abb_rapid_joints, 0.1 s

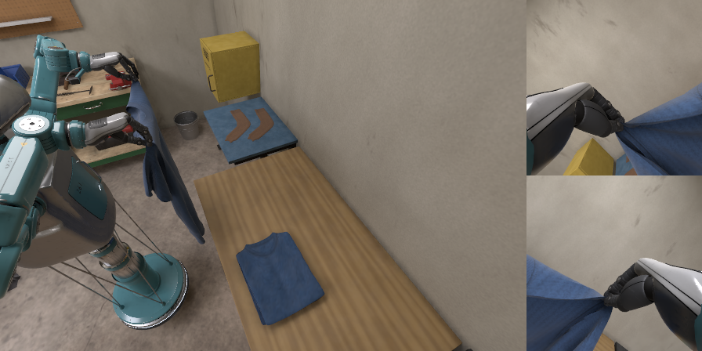R joints 151 57 -101 133 69 -79 79, 410 -205 1494, 58 -1 -81, 81 0 58, 0, tips 15 40 125, 22 48 125, 5 46 124. L joints 151 56 -101 133 69 -79 80, 412 196 1494, 58 0 -82, -82 0 -58, 0, tips 12 -40 124, 21 -46 124, 5 -49 126. Torso joints 478. Base. Camera 492 -811 1924, 26 61 -75, 91 -41 -2
T_ROB_R: MoveAbsJ [150.5,57.5,-101.1,133.4,68.9,-79.3,78.5], vmax, fine, tool0;
T_ROB_R: g_MoveTo 0.0;
T_ROB_R: Set_thumb [14.8,40.3,124.7];
T_ROB_R: Set_index [21.8,48.0,124.9];
T_ROB_R: Set_middle [4.6,45.8,124.3];
T_ROB_L: MoveAbsJ [150.6,55.7,-101.4,132.6,69.1,-79.0,79.6], vmax, fine, tool0;
T_ROB_L: g_MoveTo 0.0;
T_ROB_L: Set_thumb [12.2,-39.6,124.5];
T_ROB_L: Set_index [21.2,-46.0,124.2];
T_ROB_L: Set_middle [4.9,-49.1,126.1];
Set_torso [478.0];
Set_base [0.0,0.0,0.0];

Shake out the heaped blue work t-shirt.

T_ROB_R: MoveAbsJ [150.7,57.5,-101.0,133.4,69.1,-79.4,78.4], vmax, fine, tool0;
T_ROB_R: Set_thumb [21.2,80.0,101.6];
T_ROB_R: Set_index [17.2,21.4,109.7];
T_ROB_R: Set_middle [5.1,34.1,117.3];
T_ROB_L: MoveAbsJ [150.7,55.7,-101.3,132.7,69.3,-79.2,79.6], vmax, fine, tool0;
T_ROB_L: Set_thumb [21.0,-79.8,101.6];
T_ROB_L: Set_index [17.0,-21.0,109.6];
T_ROB_L: Set_middle [4.9,-33.8,117.2];
Set_base [1.0,0.0,0.0];
